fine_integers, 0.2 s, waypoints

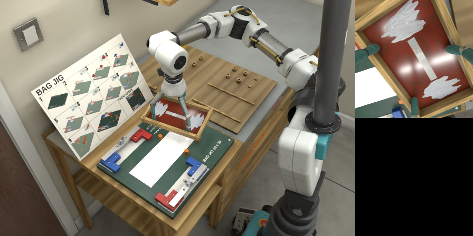R 519 -10 88, 2 -6 -100, -80 -60 2, 137, tips 0 -77 200, 62 36 200, -65 39 200. Base. Camera 56 705 1004, 36 -57 -73, -85 -53 -1
51853,-991,8784,27732,-13862,685,13719,0,-7661,19985,6247,3606,20040,-6537,3924,19981,0,0,0

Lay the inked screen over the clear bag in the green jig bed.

50928,6671,8777,27153,-14932,641,17490,0,-8555,19779,9546,5608,18940,-8037,3824,19681,3,-10,2
